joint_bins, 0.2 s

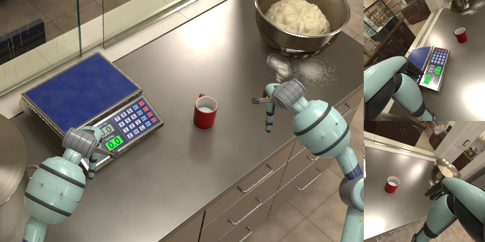R joints 128 15 -82 64 -93 98 -132, 585 -61 376, 0 0 -100, 100 0 0, 96, tips 15 -12 123, 21 106 124, 4 106 125, -13 107 122. L joints 14 121 26 99 118 -85 21, 394 412 353, 0 0 -100, -100 0 0, 96, tips 15 12 123, 21 -106 124, 4 -106 125, -13 -107 122. Torso joints 267. Camera -562 249 1675, 64 -4 -77, 4 -100 8

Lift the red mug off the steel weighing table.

128 128 128 128 128 128 128 255 128 128 128 128 128 128 128 128 128 128 128 128 128 128 128 128 128 128 128 255 128 128 128 128 128 128 128 128 128 128 128 128 128
